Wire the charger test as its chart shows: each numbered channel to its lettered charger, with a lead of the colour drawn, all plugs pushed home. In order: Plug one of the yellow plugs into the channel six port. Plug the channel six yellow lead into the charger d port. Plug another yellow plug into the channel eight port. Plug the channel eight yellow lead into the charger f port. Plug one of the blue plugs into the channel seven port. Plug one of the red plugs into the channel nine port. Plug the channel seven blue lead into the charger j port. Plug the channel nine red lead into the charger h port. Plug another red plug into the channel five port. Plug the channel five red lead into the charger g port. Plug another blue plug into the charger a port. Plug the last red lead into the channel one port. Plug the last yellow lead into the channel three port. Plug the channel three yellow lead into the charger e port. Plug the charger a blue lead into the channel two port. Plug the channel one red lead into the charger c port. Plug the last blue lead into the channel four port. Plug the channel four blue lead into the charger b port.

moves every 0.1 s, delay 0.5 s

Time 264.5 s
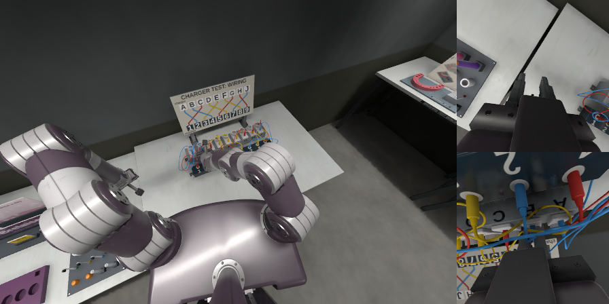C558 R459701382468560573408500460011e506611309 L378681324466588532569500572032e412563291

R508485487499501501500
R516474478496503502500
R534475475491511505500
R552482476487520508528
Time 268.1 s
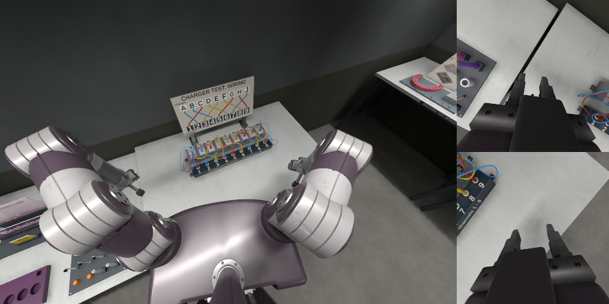C558 R596684341523588541590497456056e562572294 L378683324466588533569500572032e412565291

R502498498500501499500
R501498499
hold
hold
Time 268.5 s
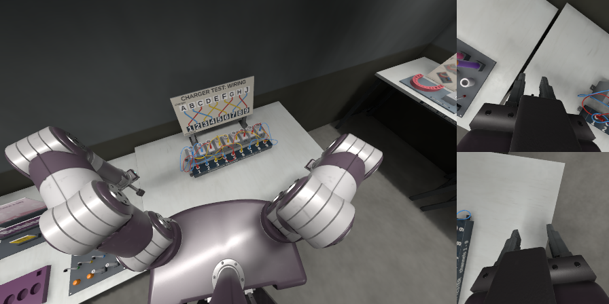C558 R613683337535587535569501428056e566573293 L378683324466588533569500572032e411565291

hold
hold
hold
hold
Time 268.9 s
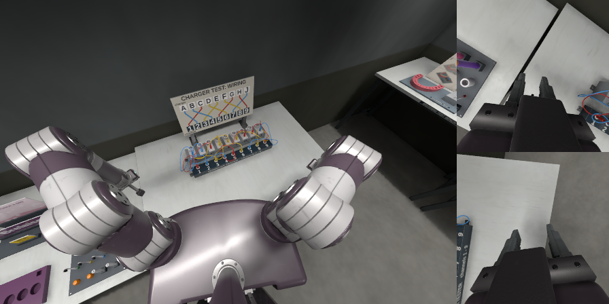C558 R614682337536587534568500427056e566574292 L378683324466588533569500572032e412565291

hold
hold
hold
hold
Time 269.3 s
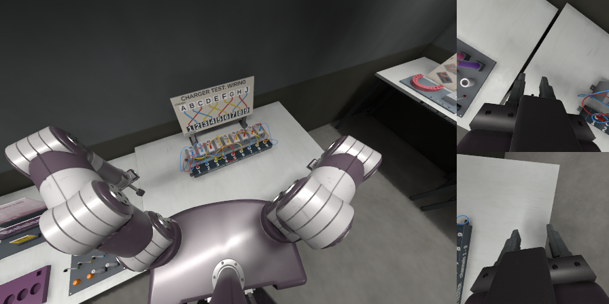C558 R614682337536587534568500427056e565574292 L378683324466588532569500572032e412565291

hold
hold
hold
hold
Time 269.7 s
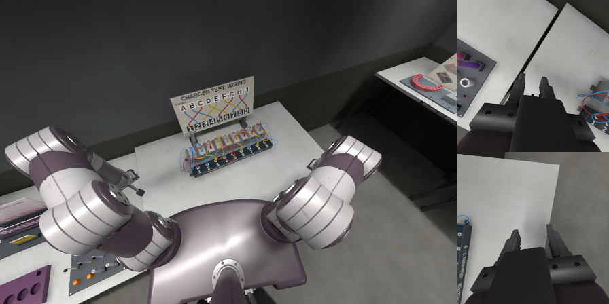C558 R614682337536587534568500427056e566574292 L378683324466588532569500572032e412565291

done
